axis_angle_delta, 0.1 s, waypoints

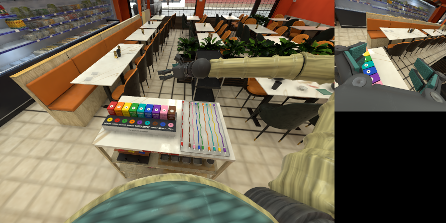R 771 -141 1350, 75 54 -38, 58 -81 -2, 112. Base. Head -11 46. Camera 130 -17 1685, 68 -13 -72, -19 -98 0

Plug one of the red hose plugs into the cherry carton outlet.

position: -1.3 -2.1 -2.9; rotation: 0.11 0.74 -0.66 9.9; gripper: 11.2
base: 0.0 0.0 -0.1
head: 0.9 -0.3
